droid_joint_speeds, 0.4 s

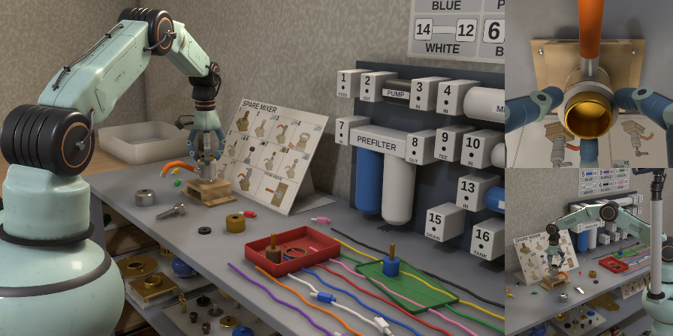R joints -29 49 62 -4 61 -24, 547 319 127, 0 1 -100, 58 82 1, 50, tips 0 -34 146, 28 17 146, -28 17 146. Torso joints 270. Base. Camera -345 -907 547, 63 72 -29, 75 -66 -1

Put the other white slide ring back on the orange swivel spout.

[0.00, 0.00, 0.00, 0.00, 0.00, 0.00, 0.61, 0.000, -0.019, 0.001, 0.020, 0.011, 0.004, -0.020, 0.011, 0.003, 0.000, 0.000, 0.000, 0.000]
